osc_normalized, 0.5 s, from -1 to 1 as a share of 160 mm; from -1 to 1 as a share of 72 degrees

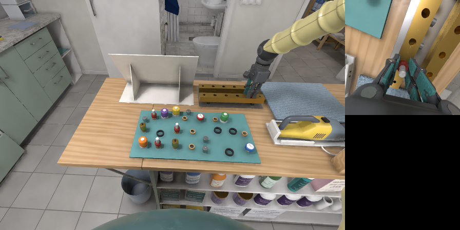R 809 -440 78, 0 0 -100, 100 1 0, 23. Base. Camera 131 -4 625, 70 -3 -72, -4 -100 0

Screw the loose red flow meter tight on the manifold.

[0.005, -0.006, -0.001, -0.006, 0.006, -0.649, 0.99, 0.000, 0.000, 0.000]
